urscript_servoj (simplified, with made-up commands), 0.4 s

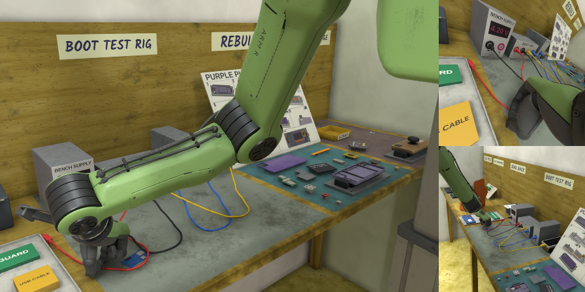R joints -9 31 89 -100 134, 289 -464 -5, 11 -8 -99, -67 -74 -2, 0, tips 17 38 106, 19 51 107, 6 44 68, -10 40 61. Torso joints 810. Base. Camera 378 137 426, -47 -83 -32, -87 49 0
servoj([-0.1630, 0.5427, 1.5597, -1.7437, 2.3426])
rq_move(255)
set_thumb([0.017, 0.038, 0.106])
set_index([0.019, 0.051, 0.107])
set_middle([0.006, 0.044, 0.068])
set_ring([-0.010, 0.040, 0.061])
set_torso([0.810])
set_base([0.000, 0.000, 0.0000])

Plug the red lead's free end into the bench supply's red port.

servoj([-0.1768, 0.5501, 1.5747, -1.7335, 2.3277])
rq_move(254)
set_thumb([0.018, 0.046, 0.102])
set_index([0.021, 0.044, 0.104])
set_middle([0.006, 0.044, 0.064])
set_ring([-0.010, 0.042, 0.057])
set_base([0.000, 0.000, -0.0002])
